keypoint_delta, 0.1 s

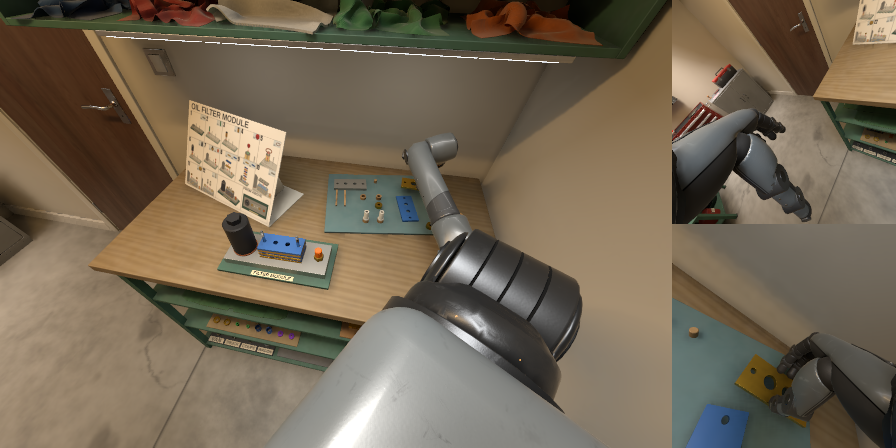R 296 568 719, -1 100 0, 26 0 97, 36, tips 16 21 124, 26 71 125, 6 74 125, -13 42 57. L -548 369 47, 0 100 0, 74 0 -67, 96, tips 17 13 122, 29 -106 123, 6 -107 125, -18 -107 121. Base. Head -48 48. Camera 623, 0 74 67, 100 0 0

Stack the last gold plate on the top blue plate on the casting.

R494497487498500517502500484t502513498i499492498m500494499r500501499 L500500500 B500500500
